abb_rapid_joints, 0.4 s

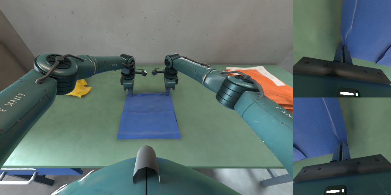R joints 77 9 -83 40 78 -83 -58, 618 -125 816, 0 0 -100, 100 -2 0, 5. L joints 90 3 -123 40 -64 70 122, 612 94 816, 0 0 -100, -100 0 0, 5. Torso joints 356. Base. Head 0 45. Camera 110 0 1286, 71 0 -71, 0 -100 0
T_ROB_R: MoveAbsJ [77.0,9.1,-83.1,39.8,77.8,-83.1,-58.5], vmax, fine, tool0;
T_ROB_R: g_MoveTo 5.1;
T_ROB_L: MoveAbsJ [89.8,3.0,-122.6,39.6,-64.1,69.6,121.8], vmax, fine, tool0;
T_ROB_L: g_MoveTo 5.1;
Set_torso [355.7];
Set_base [0.0,0.0,0.0];
Set_head [-0.1,45.1];

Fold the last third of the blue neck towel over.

T_ROB_R: MoveAbsJ [77.7,13.6,-82.7,49.5,77.2,-84.7,-53.4], vmax, fine, tool0;
T_ROB_R: g_MoveTo 6.7;
T_ROB_L: MoveAbsJ [93.9,6.6,-123.3,49.3,-65.3,67.8,126.8], vmax, fine, tool0;
T_ROB_L: g_MoveTo 6.8;
Set_head [-0.1,45.0];
